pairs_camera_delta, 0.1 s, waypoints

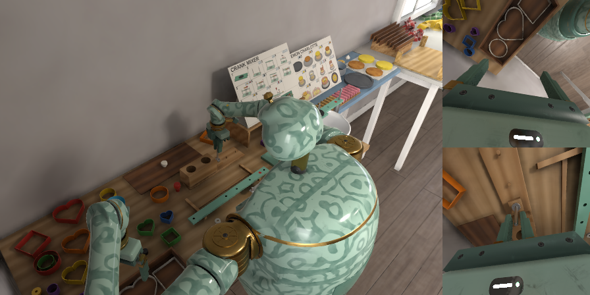R -15 3 1569, 0 76 65, 61 51 -61, 17. L -253 317 901, 0 77 64, 96 19 -23, 110. Base. Camera 1943, 0 -76 -65

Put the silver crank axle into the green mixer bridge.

R: position x=-2 y=+31 z=+26 rotation rx=+0.3 ry=-0.1 rz=+0.2 | L: position x=+0 y=+0 z=+0 | base forward=+0 left=+0 turn_left=+0.0
